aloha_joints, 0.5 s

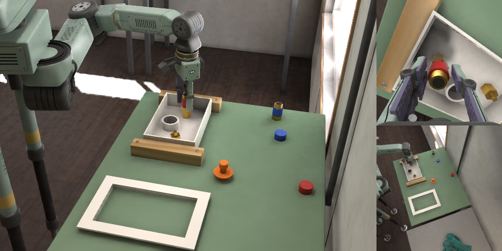R joints -89 96 77 122 78 98 128, 578 185 64, 0 0 -100, 30 -95 0, 41. Torso joints 613. Base. Camera 555 -1062 827, 2 82 -57, 100 -2 1
[-1.556, 1.668, 1.346, 2.134, 1.369, 1.711, 2.235, 0.34, 0.613, 0.000, 0.000, 0.000]

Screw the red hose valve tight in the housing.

[-1.579, 1.784, 1.410, 2.133, 1.302, 1.595, 1.083, 0.34, 0.614, 0.000, 0.000, 0.000]
